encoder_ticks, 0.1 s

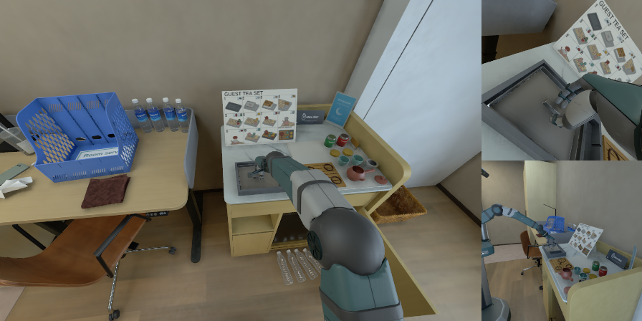R joints -67 49 72 20 -2, 331 694 51, 3 1 -100, 37 93 2, 23, tips 15 27 125, 23 66 125, 7 66 125. Torso joints 630. Base. Head 60 45. Camera -19 277 692, 35 60 -72, 87 -50 1
1286,2608,2865,2270,2029,23,15,27,125,23,66,125,7,66,125,630,0,0,2048,2732,2556

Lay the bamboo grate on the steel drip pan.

1296,2518,3003,2234,2034,23,15,27,124,23,66,125,7,65,125,630,0,0,2048,2730,2556
